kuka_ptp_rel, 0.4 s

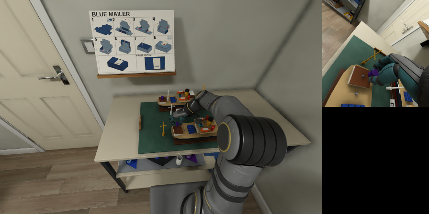R joints 19 10 9 112 39 58 -101, 436 26 113, -2 -4 -100, 36 93 -5, 15, tips 10 29 105, 19 52 104, 3 60 105. Torso joints 468. Base. Head -5 44. Camera 21 152 645, 72 -6 -69, -8 -100 0

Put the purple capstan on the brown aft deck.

PTP_REL {A1 0.24, A2 -0.31, A3 -0.08, A4 0.85, A5 0.04, A6 -0.10, A7 -1.07}
GRIP(0.1)
